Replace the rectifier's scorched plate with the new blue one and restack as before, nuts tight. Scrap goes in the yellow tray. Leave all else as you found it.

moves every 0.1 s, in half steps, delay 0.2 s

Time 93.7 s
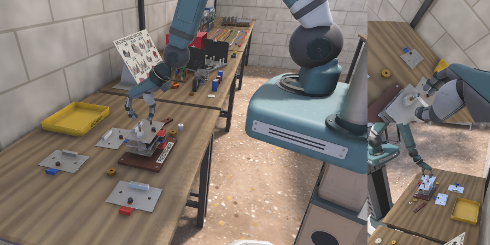C529 R468598432501600504402500520035t515522624i524572625m506572626e530462420

R498538496
R500518498
hold
hold
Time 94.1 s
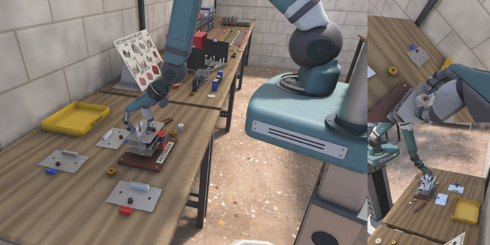C529 R467608431501600504402500519035t515522624i524572625m506572626e520470421

R500500500t500501500m500498500
Rt500505500i500496500m500495500
Rm500495500
Rt500505500i500496500m500495500
Rt500504500i500496500m500495500
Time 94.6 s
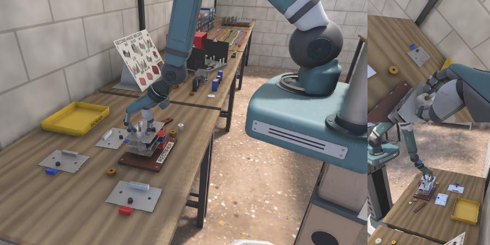C529 R467608431501600504402500519030t515525624i524570625m506569626e520471421

Rt500504500i500496500m500495500
Rt500504500i500496500m500494500
Rt500504500i500496500m500494500
Rt500505500i500496500m500494500
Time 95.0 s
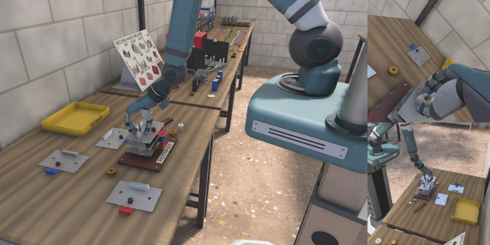C529 R467608431501600504402500519019t515530624i524565625m506563626e520471421

Rt499500500i500495500m500500499
Rt500504499i500499500m500497499
Rt501511497i499497499m500494497
Rt502516495i499495498m500492497
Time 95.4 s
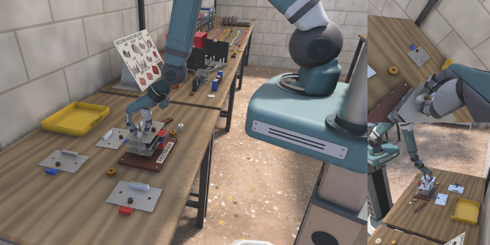C529 R467608431501600504402500519016t515530625i524562626m506560626e520471421

R500490500t501512496i499496498m500494497
R500476500
R500456498
R502438498
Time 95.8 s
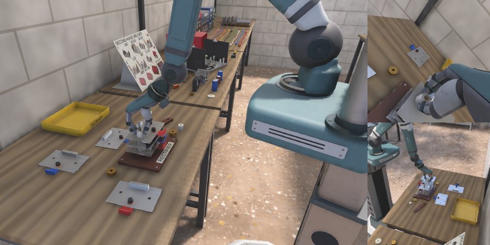C529 R467607431501600504402500519014t516532624i524562625m506559626e520471421

R498432496500498500500
R494438492t501512496i499494498m500493497
R481460477500494500500
R466484458500488500500t501513496
